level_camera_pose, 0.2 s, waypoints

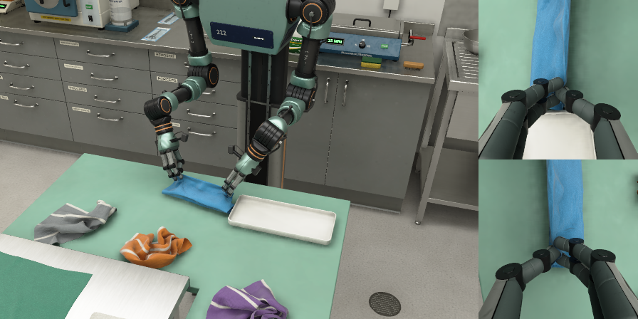R -196 981 1398, 29 84 -46, -41 -32 -85, 0, tips 0 -6 145, 12 3 146, -12 3 146. L -23 979 1314, -52 85 -7, 41 33 85, 0, tips 0 5 144, 12 -2 146, -12 -4 146. Base. Camera 1884, 1 55 84, 100 -1 0
R451745599529584454459468415000t500500500i500500500m500500500 L494745579448585493541533585000t500500500i500500500m500500500 B500500500

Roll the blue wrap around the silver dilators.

R451748601528583452459464416000t500525485i500480489m500480489 L495747580446584490541536584000t500476485i500518490m500520489
